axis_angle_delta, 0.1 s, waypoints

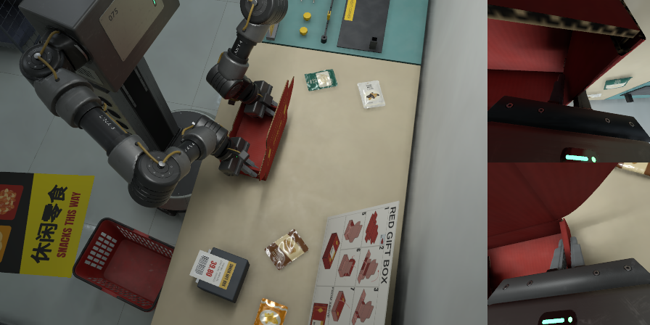R 528 -133 50, 57 10 -81, 16 -99 -1, 9. L 497 92 45, 55 24 -80, -15 97 19, 17. Base. Camera 839 -538 1288, -26 31 -91, 88 47 -9

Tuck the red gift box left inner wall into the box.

right position: 0.0 -0.2 -0.1; rotation: -0.89 -0.17 -0.42 0.6; gripper: 0.4
left position: 0.1 0.2 0.0; rotation: 0.94 -0.13 0.31 0.8; gripper: 1.2
base: 0.0 0.0 0.0
